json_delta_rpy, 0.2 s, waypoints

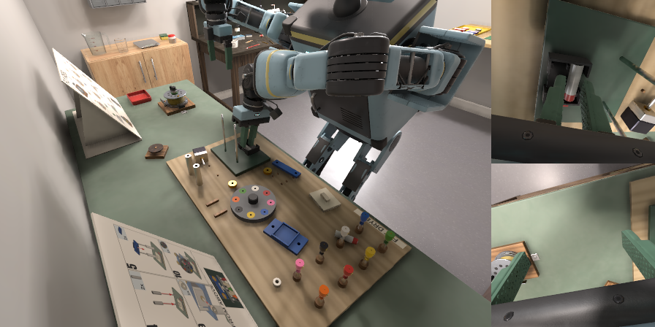R 362 -310 231, 0 0 -100, 1 100 0, 110. L 434 -46 56, 20 -1 -98, 98 -1 20, 19. Base. Camera 800 510 522, -42 -65 -64, -83 56 -3

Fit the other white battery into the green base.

{"right": {"position": {"x": -0.1, "y": 0.1, "z": 0.0}}, "left": {"position": {"x": -3.3, "y": 0.1, "z": 16.6}}, "base": {"forward": -0.1, "left": -0.1, "turn_left": 0.0}}
